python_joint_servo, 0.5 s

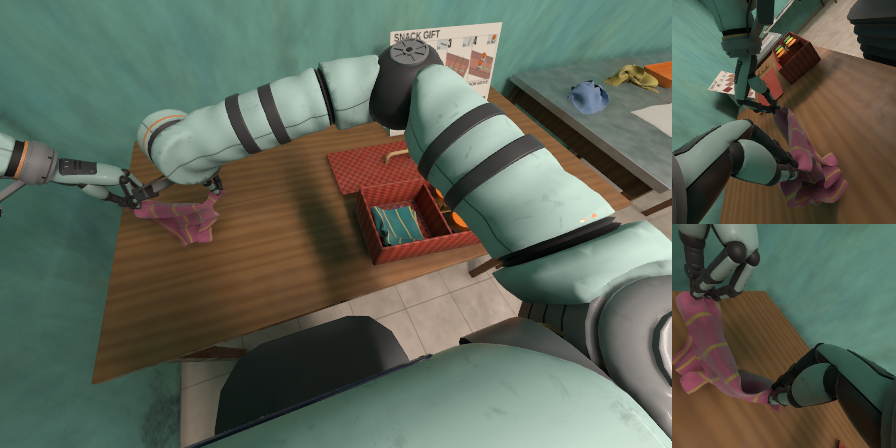R joints 105 18 -87 86 85 -85 114, 505 123 160, 0 1 -100, 99 17 0, 0, tips 12 32 106, 16 42 105, 2 41 107. L joints 76 82 -72 97 145 -67 -39, 494 268 169, 0 0 -100, -21 98 0, 0, tips 11 -34 105, 17 -40 105, 3 -41 106. Torso joints 234. Base. Head -17 52. Camera 134 -20 543, 48 -18 -86, -29 -96 4
right.servo_j([1.836, 0.319, -1.517, 1.509, 1.477, -1.491, 1.987])
right.gripper.move(0.000)
right.move_thumb(0.012, 0.032, 0.106)
right.move_index(0.016, 0.042, 0.105)
right.move_middle(0.002, 0.041, 0.107)
left.servo_j([1.334, 1.424, -1.253, 1.699, 2.523, -1.167, -0.677])
left.gripper.move(0.000)
left.move_thumb(0.011, -0.034, 0.105)
left.move_index(0.017, -0.040, 0.105)
left.move_middle(0.003, -0.041, 0.106)
torso.move(0.234)
base.move(0.000, 0.000, 0.000)
head.move(-0.300, 0.902)

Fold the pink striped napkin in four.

right.servo_j([1.847, 0.347, -1.510, 1.536, 1.497, -1.502, 1.984])
right.move_thumb(0.015, 0.053, 0.099)
right.move_index(0.016, 0.031, 0.102)
right.move_middle(0.004, 0.033, 0.103)
left.servo_j([1.343, 1.418, -1.252, 1.699, 2.519, -1.169, -0.663])
left.move_thumb(0.015, -0.052, 0.098)
left.move_index(0.016, -0.031, 0.101)
left.move_middle(0.004, -0.035, 0.103)
